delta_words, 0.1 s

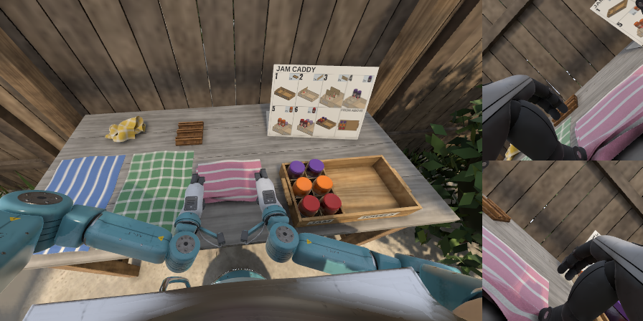R 62 535 290, -5 81 59, -7 -59 80, 55, tips 15 12 124, 21 82 125, 4 82 125. L -134 534 272, -5 81 59, 6 59 -80, 55, tips 15 -12 124, 21 -82 125, 4 -82 125. Base. Camera 1395, 0 80 60, 100 0 0

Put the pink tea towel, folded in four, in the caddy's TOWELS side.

R up 1 near 2 tipaway 0 open 1t500500500i500501500m500500500 L up 1 near 1 tipaway 0 open 1t500500500i500500500m500500500
